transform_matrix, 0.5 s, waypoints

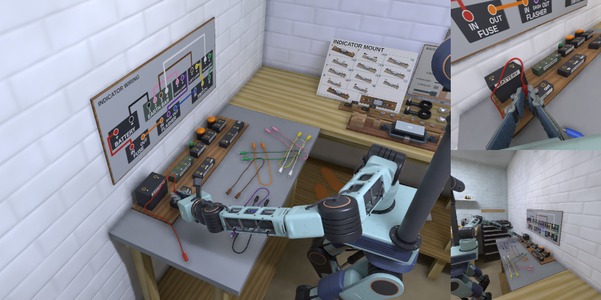R 653 214 73, 75 -48 -45, -55 -84 -2, 11. Base. Camera 147 967 1009, 31 -71 -63, -92 -40 0
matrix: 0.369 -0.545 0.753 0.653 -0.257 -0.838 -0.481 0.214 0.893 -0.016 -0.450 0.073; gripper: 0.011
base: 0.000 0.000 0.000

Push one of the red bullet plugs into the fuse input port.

matrix: 0.370 -0.545 0.752 0.653 -0.258 -0.838 -0.481 0.214 0.892 -0.016 -0.451 0.064; gripper: 0.000
